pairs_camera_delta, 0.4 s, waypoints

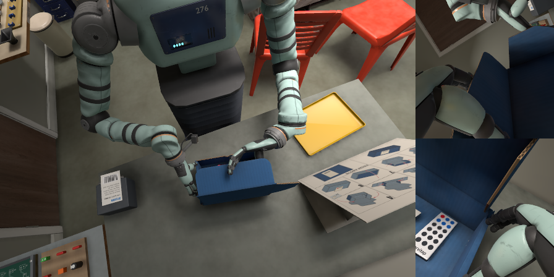R -39 142 721, 39 30 87, 11 92 -36, 81, tips 13 -12 103, 17 91 103, 3 89 105. L 107 99 551, -23 96 -18, 95 26 17, 81, tips 13 7 103, 17 -88 104, 3 -89 105. Base. Camera 803, -11 -36 -93

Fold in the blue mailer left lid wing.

R: position x=+0 y=+5 z=+16 rotation rx=+0.8 ry=-0.9 rz=+0.1 grip=-6 thumb thumb_x=-9 thumb_y=+14 thumb_z=+2 index index_x=-2 index_y=-17 index_z=+4 middle middle_x=+0 middle_y=+0 middle_z=+0 | L: position x=+0 y=+2 z=+5 rotation rx=-8.7 ry=+2.0 rz=+0.0 grip=-1 thumb thumb_x=-3 thumb_y=-2 thumb_z=+0 index index_x=+2 index_y=+1 index_z=+0 middle middle_x=+0 middle_y=+0 middle_z=+0 | base forward=+0 left=+0 turn_left=+0.0
